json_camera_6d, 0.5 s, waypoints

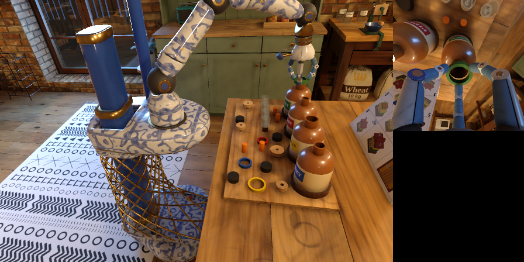R 431 -217 1049, 18 79 59, 41 -61 68, 47, tips 0 -29 146, 28 16 146, -28 17 146. Base. Camera 657, -8 -81 -58
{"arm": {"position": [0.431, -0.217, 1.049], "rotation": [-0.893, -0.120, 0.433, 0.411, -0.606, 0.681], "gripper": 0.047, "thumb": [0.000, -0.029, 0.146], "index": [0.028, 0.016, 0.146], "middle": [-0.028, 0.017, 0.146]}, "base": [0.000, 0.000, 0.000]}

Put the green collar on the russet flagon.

{"arm": {"position": [0.434, -0.208, 1.056], "rotation": [-0.902, -0.167, 0.397, 0.417, -0.575, 0.704], "gripper": 0.032, "thumb": [0.000, -0.017, 0.142], "index": [0.011, 0.008, 0.140], "middle": [-0.011, 0.008, 0.140]}, "base": [0.000, 0.000, 0.000]}
